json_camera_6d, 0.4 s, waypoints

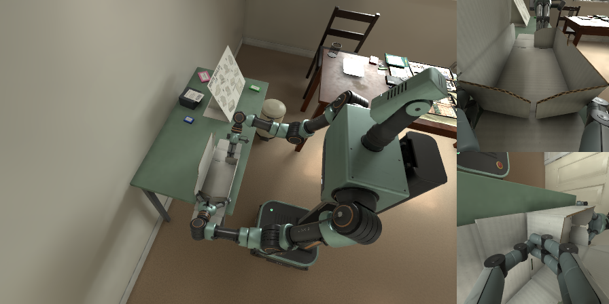R 12 32 1249, -21 95 22, -15 19 -97, 0, tips 0 -5 145, 12 3 146, -12 2 146. L -76 222 1133, 22 -46 86, 96 25 -11, 126, tips 0 85 139, 12 -89 136, -12 -84 140. Base. Camera 1906, 5 -53 -84
{"right": {"position": [0.012, 0.032, 1.249], "rotation": [0.965, 0.239, -0.104, -0.151, 0.189, -0.970], "gripper": 0.000, "thumb": [0.000, -0.005, 0.145], "index": [0.012, 0.003, 0.146], "middle": [-0.012, 0.002, 0.146]}, "left": {"position": [-0.076, 0.222, 1.133], "rotation": [0.170, -0.852, -0.495, 0.961, 0.255, -0.109], "gripper": 0.126, "thumb": [0.000, 0.085, 0.139], "index": [0.012, -0.089, 0.136], "middle": [-0.012, -0.084, 0.140]}, "base": [0.000, 0.000, 0.000]}

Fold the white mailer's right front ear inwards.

{"right": {"position": [0.009, 0.086, 1.229], "rotation": [0.964, 0.244, -0.104, -0.152, 0.191, -0.970], "gripper": 0.000, "thumb": [0.000, -0.004, 0.144], "index": [0.012, 0.002, 0.145], "middle": [-0.012, 0.002, 0.145]}, "left": {"position": [-0.076, 0.223, 1.134], "rotation": [0.173, -0.850, -0.497, 0.959, 0.260, -0.111], "gripper": 0.126, "thumb": [0.000, 0.070, 0.146], "index": [0.012, -0.088, 0.136], "middle": [-0.012, -0.054, 0.150]}, "base": [0.000, 0.000, 0.000]}
